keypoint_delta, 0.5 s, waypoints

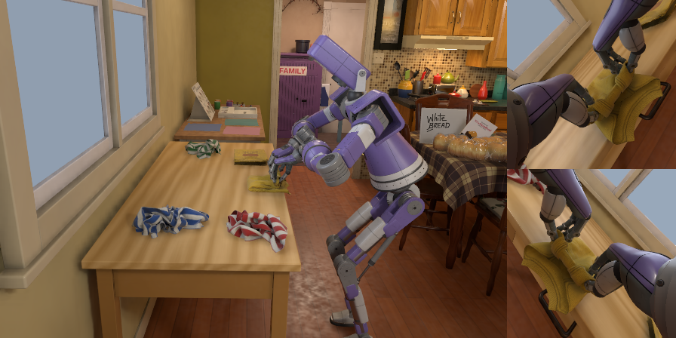R 122 598 1857, -23 97 0, -88 -21 -43, 4, tips 17 40 122, 21 60 125, 4 59 125, -13 55 122. L 124 596 1735, -23 97 -1, 89 21 -41, 3, tips 17 -40 123, 21 -60 126, 3 -58 125, -12 -53 122. Base. Camera 1450, 1 30 95, 100 -2 0

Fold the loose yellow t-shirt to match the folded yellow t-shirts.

R502507501497500498505502502t500510497i499490497m500496499r500499500 L503509499496498502504500498t500488495i499512496m501504498r500500500 B500500500
